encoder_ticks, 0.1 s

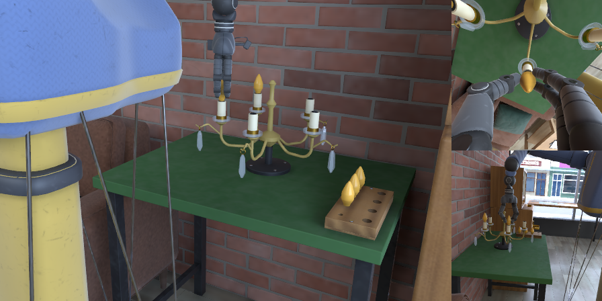R joints 105 14 -118 111 -62 5 -26, 643 41 254, 0 0 -100, -86 -52 0, 21, tips 0 -22 176, 15 20 178, -15 22 178. Torso joints 835. Base. Camera -544 -728 520, 80 51 -32, 54 -84 2
3242,2209,707,3316,1338,2105,1750,21,0,-22,176,15,20,178,-15,22,178,835,0,0,2048

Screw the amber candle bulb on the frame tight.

3225,2218,735,3315,1305,2099,2034,6,0,-12,173,15,13,176,-15,14,176,832,0,0,2048
